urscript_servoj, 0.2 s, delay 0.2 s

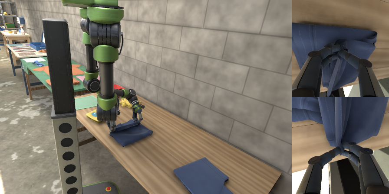R joints -73 -2 81 17 -57 140, 177 131 61, 7 -22 -97, 28 -93 23, 0, tips 0 -5 141, 12 9 145, -12 8 145. L joints 15 -9 81 56 -76 80, 407 183 59, 7 -22 -97, 35 -91 23, 0, tips 0 5 142, 12 -8 144, -12 -8 144. Torso joints 833. Base. Camera -70 -1042 850, 36 84 -39, 93 -37 7
servoj([-1.2800, -0.0429, 1.4153, 0.2951, -0.9953, 2.4433]) # right
rq_move(255) # right
set_thumb([0.000, -0.005, 0.141]) # right
set_index([0.012, 0.009, 0.145]) # right
set_middle([-0.012, 0.008, 0.145]) # right
servoj([0.2561, -0.1519, 1.4178, 0.9709, -1.3178, 1.3940]) # left
rq_move(255) # left
set_thumb([0.000, 0.005, 0.142]) # left
set_index([0.012, -0.008, 0.144]) # left
set_middle([-0.012, -0.008, 0.144]) # left
set_torso([0.833])
set_base([0.000, 0.000, 0.0000])

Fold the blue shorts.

servoj([-1.3104, 0.0233, 1.2693, 0.2786, -0.9255, 2.4602]) # right
rq_move(254) # right
set_thumb([0.000, 0.013, 0.131]) # right
set_index([0.012, -0.009, 0.136]) # right
set_middle([-0.012, -0.009, 0.136]) # right
servoj([0.3123, -0.1238, 1.3144, 0.9992, -1.3249, 1.2909]) # left
set_thumb([0.000, -0.014, 0.130]) # left
set_index([0.012, 0.009, 0.136]) # left
set_middle([-0.012, 0.008, 0.136]) # left
set_base([0.000, 0.000, 0.0001])
